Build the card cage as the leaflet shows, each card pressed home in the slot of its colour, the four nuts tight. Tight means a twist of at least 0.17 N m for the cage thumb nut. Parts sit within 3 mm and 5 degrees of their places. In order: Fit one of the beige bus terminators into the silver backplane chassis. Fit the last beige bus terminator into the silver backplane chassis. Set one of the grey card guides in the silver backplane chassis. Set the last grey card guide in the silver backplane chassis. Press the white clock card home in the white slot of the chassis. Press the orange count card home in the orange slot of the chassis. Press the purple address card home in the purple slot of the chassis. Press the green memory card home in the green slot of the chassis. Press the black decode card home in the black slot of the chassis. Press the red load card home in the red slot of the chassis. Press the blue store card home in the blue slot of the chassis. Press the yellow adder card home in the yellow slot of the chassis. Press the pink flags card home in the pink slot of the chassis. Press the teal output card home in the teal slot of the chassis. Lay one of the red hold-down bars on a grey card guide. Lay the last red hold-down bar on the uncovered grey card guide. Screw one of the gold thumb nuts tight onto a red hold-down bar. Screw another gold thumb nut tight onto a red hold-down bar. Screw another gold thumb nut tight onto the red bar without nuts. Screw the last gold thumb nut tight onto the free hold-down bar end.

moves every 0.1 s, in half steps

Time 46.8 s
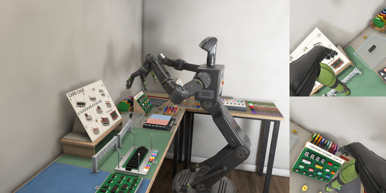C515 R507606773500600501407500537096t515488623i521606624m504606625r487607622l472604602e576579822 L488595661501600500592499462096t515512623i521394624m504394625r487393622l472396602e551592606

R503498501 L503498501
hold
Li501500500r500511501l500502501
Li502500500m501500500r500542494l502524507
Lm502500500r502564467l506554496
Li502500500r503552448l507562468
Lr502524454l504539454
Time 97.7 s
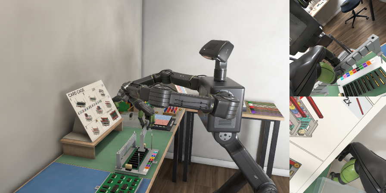C515 R441649688498600503404497528040t515519625i524574625m506575625r490540566l479539560e539581690 L505626562501600500403501526006t516466624i521443625m506445625r490460561l482465560e520570510

hold
hold
hold
hold
R504496495
R503496494 L503498496
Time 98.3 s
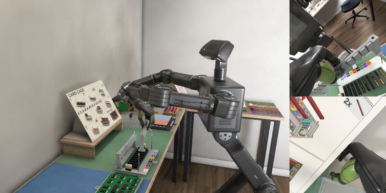C515 R441648687498600503404497528040t515519625i524574625m506575625r490540566l479539560e539581690 L505626562501600500403501526006t516466624i521443625m506445625r490460561l482465560e520570510

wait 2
R503496496
hold
L504498498500504500500
L504498495500514500500e500484513
L503500494500518500500
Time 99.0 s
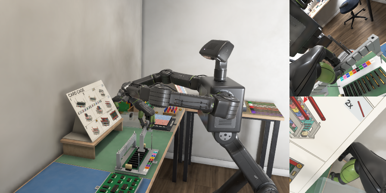C515 R441648687498600503404497528040t515519625i524574625m506575625r490540566l479539560e539580690 L505626562501600500405501530006t516466624i521443625m506445625r490460561l482465560e520569511

L503498494499516498500
L504500495499512498500e498500510
hold
hold
L501506497
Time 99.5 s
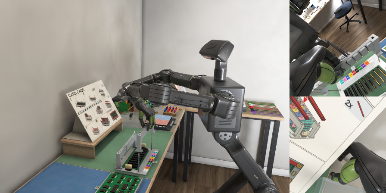C515 R441648687498600503404497528040t515519625i524574625m506575625r490540566l479539560e539580690 L505626561502600499408502539006t516466624i521443625m506445625r490460561l482465560e520567512

L501514497
L502524499
L502526499
L504516498
hold
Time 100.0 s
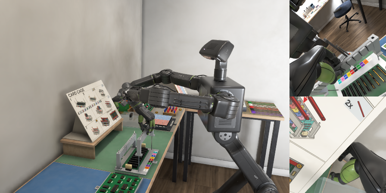C515 R441648687498600503404497528040t515519625i524574625m506575625r490540566l479539560e539580690 L505632561502600499408502539006t516466624i521443625m506445625r490460561l482465560e519571512

L501498497500500500500
L501496497e499496507
Le500496504
hold
L504502498
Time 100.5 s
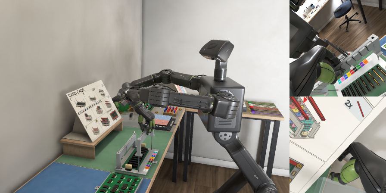C515 R441648687498600503404497528040t515519625i524574625m506575625r490540566l479539560e539580690 L505632561502600499408502539006t516466624i521443625m506445625r490460561l482465560e519570513

L504518498
L503536496
L501554497e494530510
L501564497e495530512
L504564498
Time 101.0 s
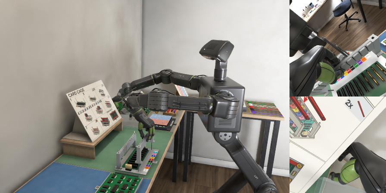C515 R441648687498600503404497528040t515519625i524574625m506575625r490540566l479539560e539581690 L505644561502600499408502539006t516466624i521443625m506445625r490460561l482465560e518576514

L503560496
L501546497
L501530497
L504514498
hold
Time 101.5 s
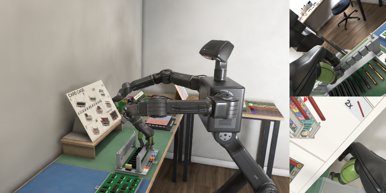C515 R441648687498600503404497528040t515519625i524574625m506575625r490540566l479539560e539580690 L505655561502600499408502539006t516466624i521443625m506445625r490460561l482465560e518583515

hold
Ri500502501m500499500
Rt500493501i499509502m499491496
Rt500482501i496520501m499476479
Rt500473499i495525499m500470459
Rt500475497i494522497m500479459
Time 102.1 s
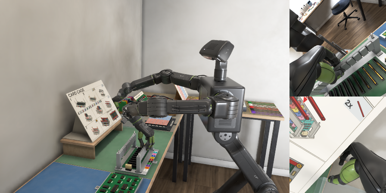C515 R441648687498600503404497528054t515503626i520593627m505551604r490540566l479539560e539581690 L505655561502600499408502539006t516466624i521443625m506445625r490460561l482465560e518583515

Rm500493472
Ri496505498m501499490
Ri498501499m501500495
hold
hold
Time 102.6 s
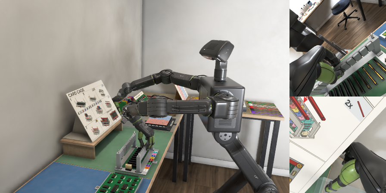C515 R441648687498600503404497528070t515488623i515603625m506543576r490540566l479539560e539581690 L505655561502600499408502539006t516466624i521443625m506445625r490460561l482465560e518583515

Rm500500499
hold
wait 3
R509484495500504500500t501511501i500495500 Lt503467484i498517492m499516491l500500501
R517472489500508500500t501518501i500489500 L504500498t501488496i499506498m500506497l499500500
R522462486500512500500t500517501 Lt500501500i501499500m500499500l501500500
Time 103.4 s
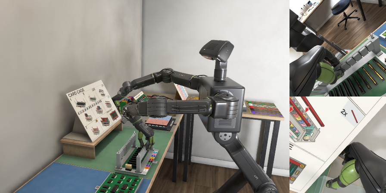C515 R443645686498600503405497532052t516501624i515592627m507543575r490540566l479539560e540579691 L505655561502600499408502539008t516466624i520443625m506445625r490460561l480465560e518583515

R527458486500514500500t500513500 L504494498t500503500i501497500m500497500l501500500
R529450483500516500500i500493499 L503464496t500504500i501495500m500495500l501500500e500480500
R533446481500518500500t500504500i500495500 L503432501500496500500t499515500i501483500m500481500r500500502l499498500e502458499
R535446480500518500500i500495500 L508418520500482500500i502485500m500483500l499498499
R533448481502518499500t500509500i500493500m500500499r500500499l500500499 L513426543500464500500t499509500m500488500l499497500
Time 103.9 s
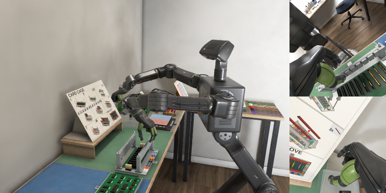C515 R451632681498600503412496547039t515510624i515584625m507543575r490540566l479539560e545571695 L506641564502600499405502530039t516481624i522427625m506427625r490460562l480464560e518576514

R528454484502516499500t500501500i500498500r499500500 L517452563500448500500r500500502l499498499
R523460484499514498500t500499500r499500500 L519478571502440499500i501500500l500499500e498496517
R519468488499512498500r500500501 L517492563502446499500t500499500r500500502l500499500e499496512
R515476490500508500500m500500501 L513494547503458501500r500500502
R510484493i500501500 L508496525501476502500l500499500
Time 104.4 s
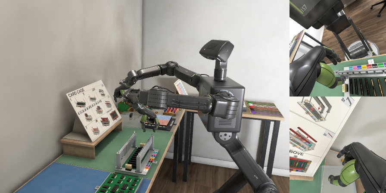C515 R456623678498600503417497556038t515510624i515583625m507543574r490540566l479539559e547567695 L510636580502600500401502484040t516481624i523426625m506426625r491460565l479462560e518574517

Lr500500502
hold
hold
hold
L504498498
Lt499503501i499495501m500504498
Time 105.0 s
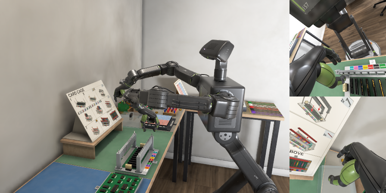C515 R456623678498600503417497556038t515510624i515583625m507543575r490540566l479539559e548567695 L510636581502600500401502483040t516481624i523426625m506426625r491460566l479461559e518574517

Lt499513502i497485502m499517488
Lt499523500i495475500m499529468
Lt500527498i494474497m500525458
Li494483496m501513464
Lt501511498m501503480
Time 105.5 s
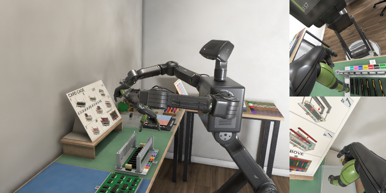C515 R456623678498600503417497556038t515510624i515583625m507543575r490540566l479539559e548567695 L510636581502600500401502483067t515509624i517397624m506456583r491460566l479461559e518574517

hold
Li500499500m500500497
hold
hold
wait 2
B500497500
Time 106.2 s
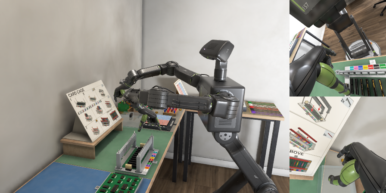C515 R456623678498600503417497556038t515510624i515583625m507543575r490540566l479539559e548567695 L510636581502600500401502483072t515512623i515394623m506457574r491460566l479461559e518574517

B499492500
B497485500
B496478500
L505498504500500500500 B495471500
B494465499
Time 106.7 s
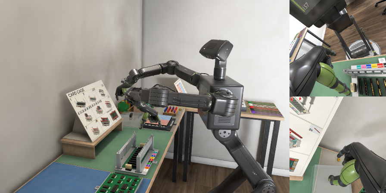C515 R458623689498600503417497556038t515510624i515583625m507543575r490540566l479539559e549567705 L512636592502600500401502483072t515512623i515394624m506457574r491460566l479461559e520574526

L501498502 B493459499
B492455499
B491451500
B491447499
B491443499
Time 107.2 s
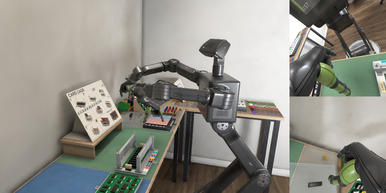C515 R463623716498600503417497556038t515510624i515583625m507543575r490540566l479539559e554567730 L516636619502600500401502484072t515512623i515394624m506457574r491460566l479461559e524574552

B490441499
B489439500
B489438499
B490439499
B490440499
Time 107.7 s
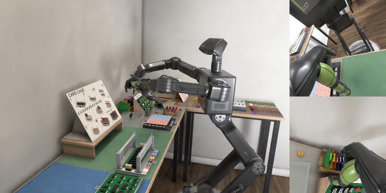C515 R469623751498600503418497557038t515510624i515583625m507543575r490540566l479539559e560567764 L522636653502600500401502484072t515512623i515394624m506457574r491460566l479461559e530574585

B490442500
B490444499
B491447499
B492450499
B493455500
